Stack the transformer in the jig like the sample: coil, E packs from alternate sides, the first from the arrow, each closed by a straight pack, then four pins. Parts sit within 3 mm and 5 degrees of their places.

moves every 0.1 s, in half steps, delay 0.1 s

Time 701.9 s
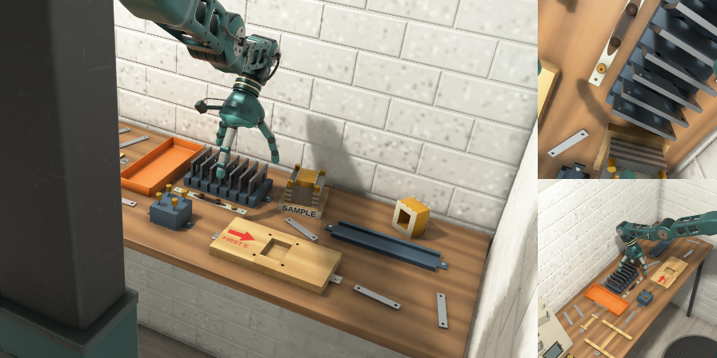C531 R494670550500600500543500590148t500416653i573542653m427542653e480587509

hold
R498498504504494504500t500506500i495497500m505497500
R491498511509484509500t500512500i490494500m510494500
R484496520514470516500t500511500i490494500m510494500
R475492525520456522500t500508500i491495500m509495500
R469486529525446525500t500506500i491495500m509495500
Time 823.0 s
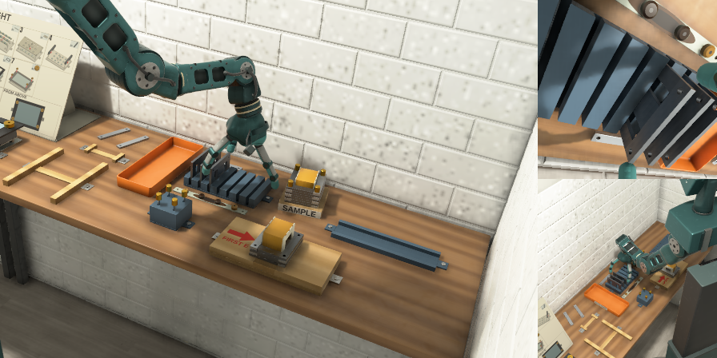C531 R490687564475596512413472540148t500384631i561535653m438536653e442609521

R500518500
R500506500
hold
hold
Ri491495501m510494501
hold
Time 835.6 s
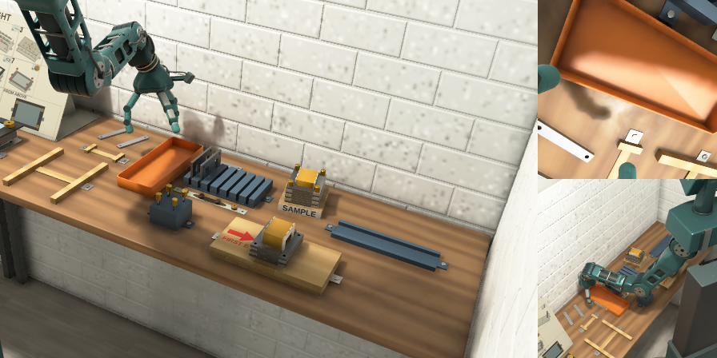C531 R437678597515597479459487410148t500432652i599557634m438536652e411615528

R432522547498472498500
R448528534500478498500
R465528522500486500500t500499500
R483518510
R496506504t500499500
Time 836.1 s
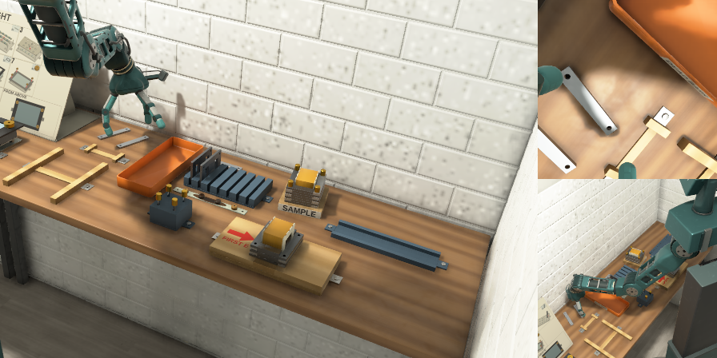C531 R425684605520596480474486404148t500433652i599557634m438536652e407611535

Rt500499500
hold
R502502500t500499500
R508518505500498500500
R511534507
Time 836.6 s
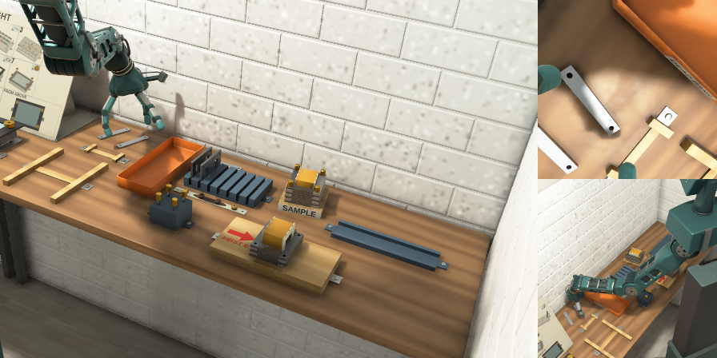C531 R425686606520596481474486404148t500432652i599557634m438536652e407610536

R509542505
R504540502
R500524502
R500508500
hold
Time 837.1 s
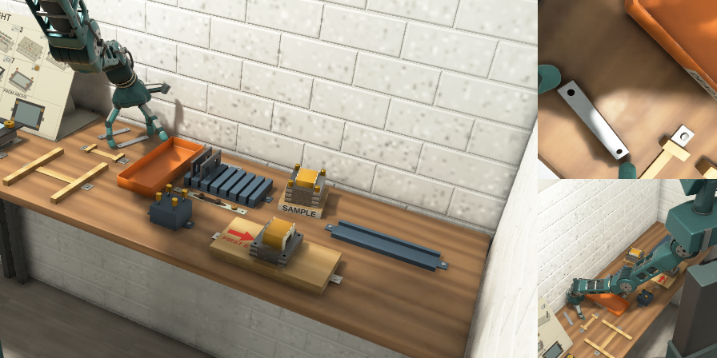C531 R426693606520596481475486404148t500432652i599557634m438536652e408606541

hold
Rt500506500m508496500
Rt500510501m515491502
Rt500510500m515491501
Rt500507500m512493500
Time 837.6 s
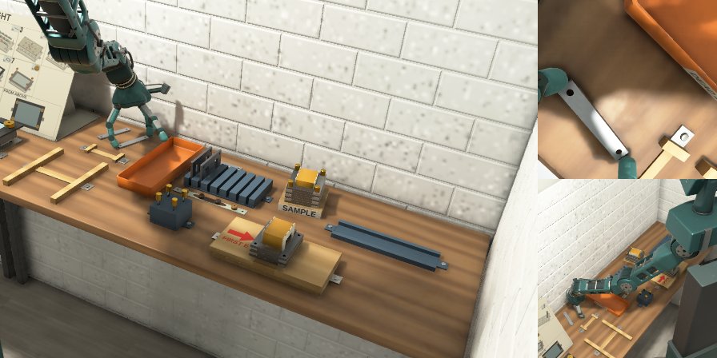C531 R426693606520596481475486404135t500442652i599557634m452528654e408606541

Rt500505499m511494499
Rt500505499m512493499
Rt500506499m514492498
Rt500509499m514492498
Rt500513499m514492498
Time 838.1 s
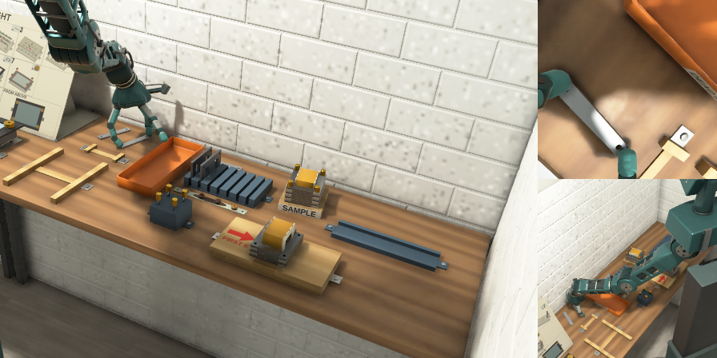C531 R426694606520596481475486404134t500440652i599557634m456526653e408606541

Rt500517500m514492498
Rt500521500
hold
R500496500
R502478496500504500500
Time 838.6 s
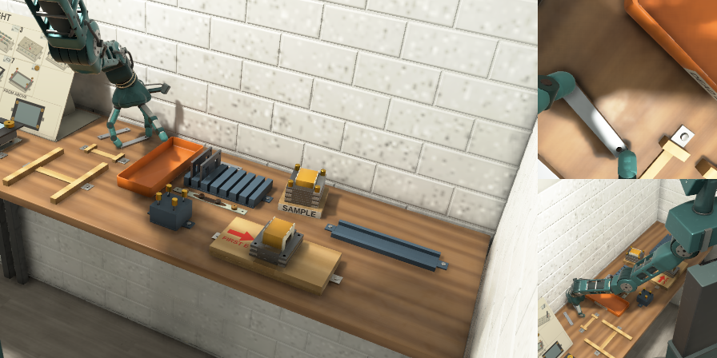C531 R426693606520596481475486404134t500444653i599557634m452528653e408606541

R509456493500508500500
R523440474502522502500
R542434452504536502500
R560438430504550502500
R574446418504560502500
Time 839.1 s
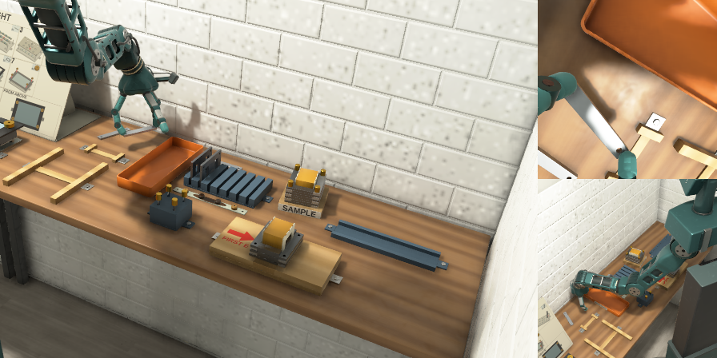C531 R436678595512597479448488415134t500445653i599557634m452528653e411614528

R581458408504568502500
R585466405504570502500
R583472405506570501500
R583476405506568499500
R583480403504570498500
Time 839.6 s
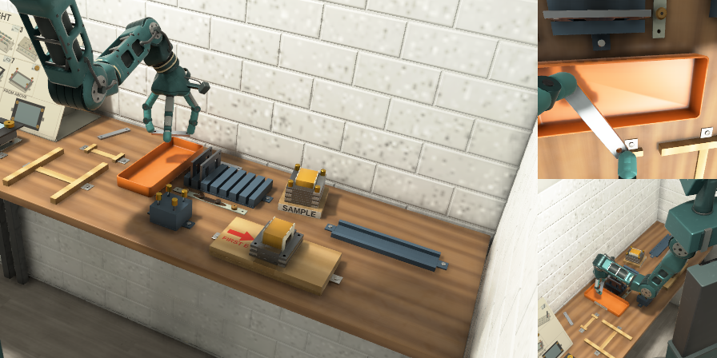C531 R455670573499598482411491455134t500445653i599557634m452528653e416620515

R586484401504570498500
R587488401504572496500
R587490401504572496500
R587492401505572494500
R586494399503572494500
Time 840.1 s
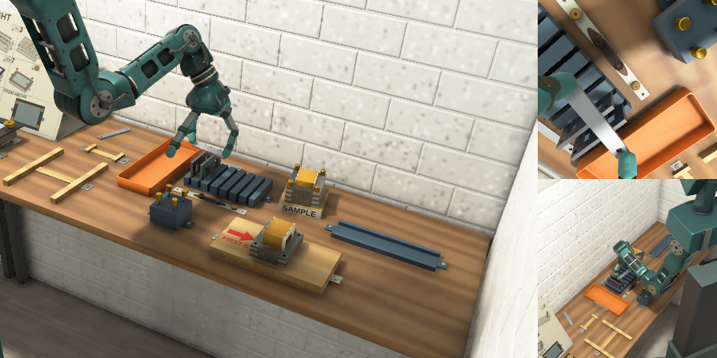C531 R477667548491599491402493517134t500445653i599557634m452528653e422621507

R586496399503572494500
R588498399503572492500
R587502401501570492500
R586504401501570492500
R581506406499568492500
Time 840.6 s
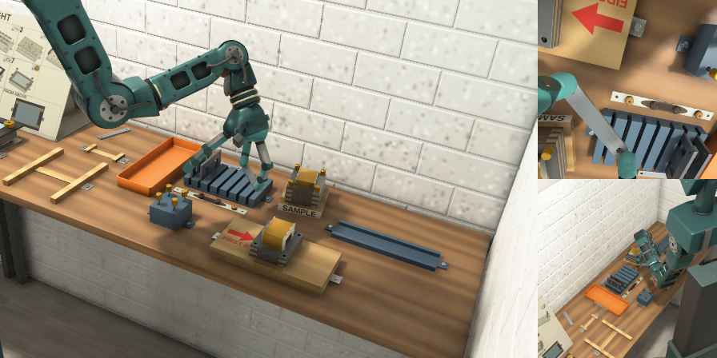C531 R499667522493600499432496573134t500445653i599557634m452528653e434619504

R574508412499564494500
R569512419499558494500
R563514426499552494500
R555520436497546494500
R546524447496540496500
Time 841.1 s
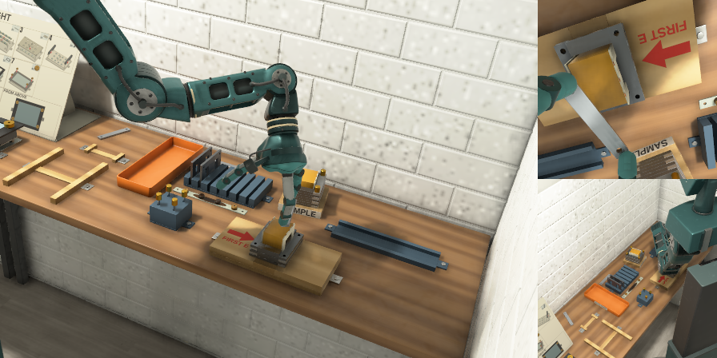C531 R517671502498600501476499597134t500445653i599557634m452528653e450612500

R524530468498526496500
R505532489498512498500
R496524498498504498500
hold
R498500502
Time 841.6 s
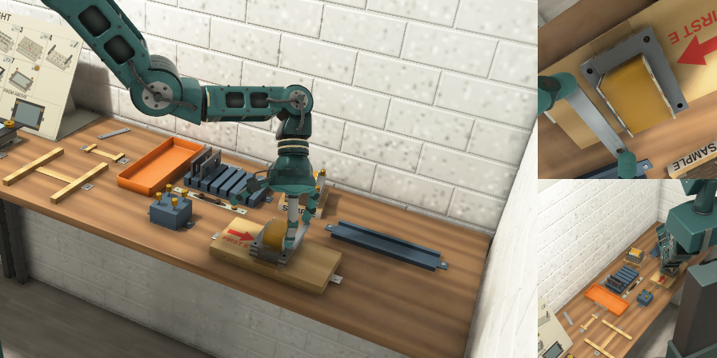C531 R519677497500600500489500599134t500445653i599557634m452528653e454609500

R500498502500500500500
R500500500502500502500
R498506500505500511500
R496512502510500521500
R496514502511500523500
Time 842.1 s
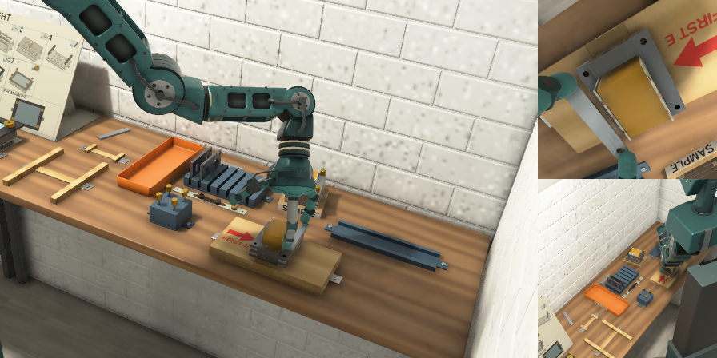C531 R519679498490599504489495599134t500445653i599557634m452528653e458606499

R496516502510500519500
R496516502505500511500
R496512502
R496506502500500500500
hold
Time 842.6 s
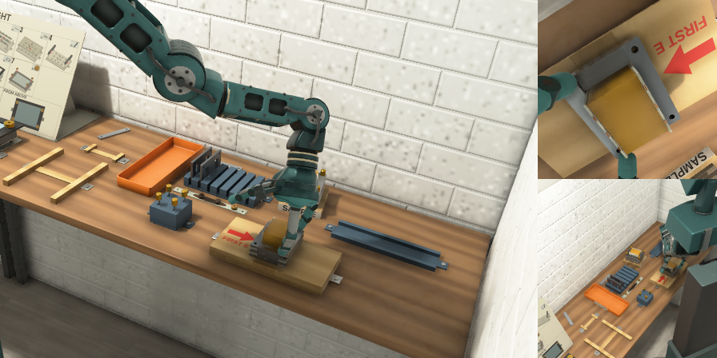C531 R517682498483598508490491599134t500445653i599557634m452528653e464601499

hold
Rt500495501i497498503m491505500
Rt500493501i487493511m487507499
Rt500491500i487492511m485509498
Rt500492499i487492510m489506498
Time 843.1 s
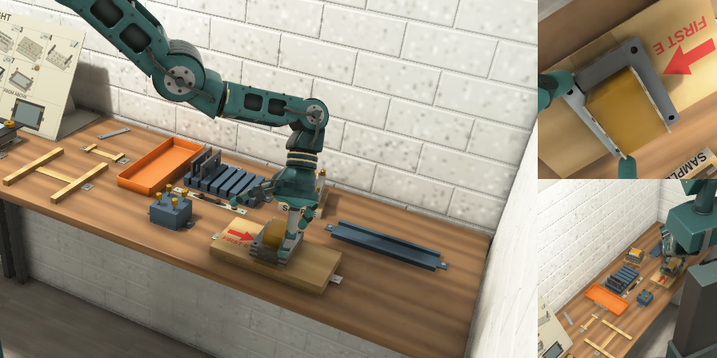C531 R517682498483598508490491599139t500438654i590552643m441534653e464601499

Rt500493499i487493508m497502500
R500502500t500495499i490494505
Rt500496499i492496503m502499500
R500500500i494496502
Ri494496502
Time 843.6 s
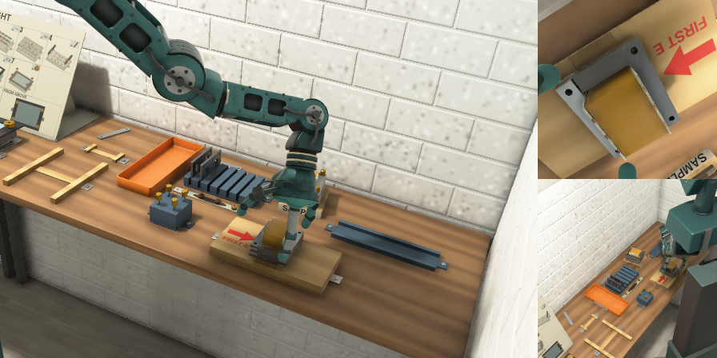C531 R517682498483598508490491599135t500430653i575543651m438536652e464601499

Ri494496502
Rt500499500i494497501
Ri495497500
R500496500t500499500i498499500m501499500
R497480506498496500500t500501500i496497500
